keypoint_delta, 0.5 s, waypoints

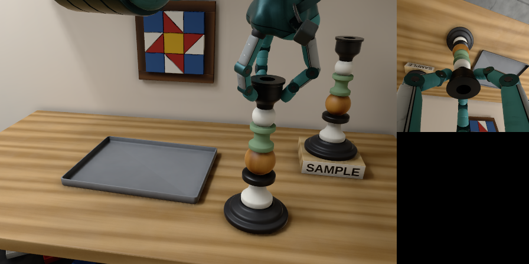R 108 158 530, -7 98 19, -91 -14 40, 43, tips 0 -30 152, 26 15 151, -26 15 151. Base. Camera 1249, 0 40 92, 100 -1 0

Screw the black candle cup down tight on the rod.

R492504497492498499536502510t500529485i465480478m535480477 B500500500
